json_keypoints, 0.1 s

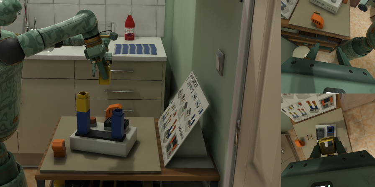R 617 -198 338, 33 2 -94, 5 -100 -1, 40. L 496 307 174, 6 -71 -71, -100 -9 0, 57. Base. Camera 881 -1621 794, -8 93 -35, 99 10 2
{"right": {"points": [577.6, -200.7, 451.5, 615.5, -167.9, 338.3, 618.3, -228.3, 337.9]}, "left": {"points": [488.2, 391.3, 258.7, 457.6, 303.2, 174.1, 534.0, 310.1, 174.0]}, "base": [0.0, 0.0, 0.000]}

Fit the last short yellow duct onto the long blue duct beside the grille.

{"right": {"points": [617.2, -200.0, 421.9, 659.2, -177.1, 309.0, 657.1, -227.4, 309.3]}, "left": {"points": [488.2, 391.4, 258.6, 457.6, 303.2, 174.1, 533.9, 310.1, 174.0]}, "base": [0.1, -0.1, 0.000]}
